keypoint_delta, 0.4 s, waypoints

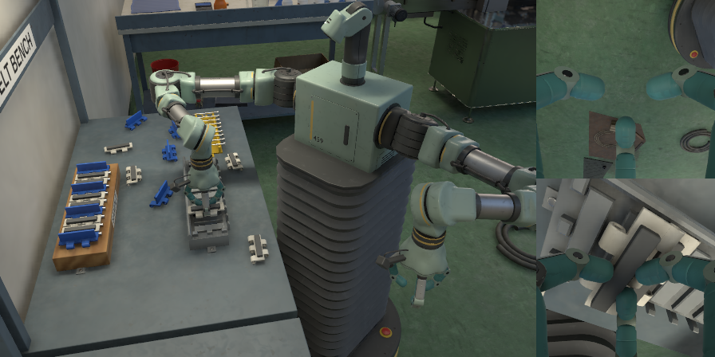R -187 858 1061, -1 100 -1, -17 1 99, 20, tips 0 -20 132, 14 9 131, -14 9 131. L 299 772 668, 0 100 0, -73 0 68, 38, tips 0 27 133, 23 -13 132, -23 -14 132. Base. Camera 942, -1 58 81, 100 1 0

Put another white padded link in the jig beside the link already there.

R502505500499500516503499487t500502499i499498499m501498499 L500500500496500503503500497t500500500i500500500m500500500 B500500500
